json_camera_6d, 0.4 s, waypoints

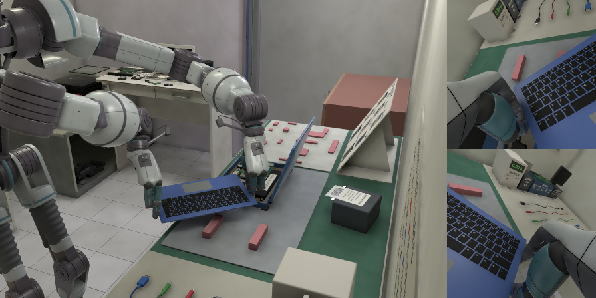R -207 169 1297, 0 91 41, 31 39 -87, 31, tips 21 23 152, 21 93 155, 8 54 93. L 87 122 1378, -5 79 62, -30 -60 74, 0, tips 21 -48 152, 24 -71 155, 9 -55 83. Base. Camera 754, -1 -91 -41
{"right": {"position": [-0.207, 0.169, 1.297], "rotation": [0.952, -0.128, 0.277, 0.305, 0.388, -0.869], "gripper": 0.031, "thumb": [0.021, 0.023, 0.152], "index": [0.021, 0.093, 0.155], "middle": [0.008, 0.054, 0.093]}, "left": {"position": [0.087, 0.122, 1.378], "rotation": [-0.952, 0.151, -0.265, -0.302, -0.600, 0.741], "gripper": 0.000, "thumb": [0.021, -0.048, 0.152], "index": [0.024, -0.071, 0.155], "middle": [0.009, -0.055, 0.083]}, "base": [0.000, 0.000, 0.000]}

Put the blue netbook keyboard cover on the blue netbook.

{"right": {"position": [-0.189, 0.164, 1.302], "rotation": [0.928, -0.159, 0.338, 0.373, 0.371, -0.850], "gripper": 0.029, "thumb": [0.030, 0.025, 0.153], "index": [0.022, 0.093, 0.154], "middle": [0.009, 0.054, 0.093]}, "left": {"position": [0.086, 0.113, 1.400], "rotation": [-0.930, 0.168, -0.328, -0.362, -0.588, 0.724], "gripper": 0.000, "thumb": [0.022, -0.047, 0.153], "index": [0.024, -0.070, 0.155], "middle": [0.009, -0.054, 0.090]}, "base": [0.000, 0.000, 0.000]}
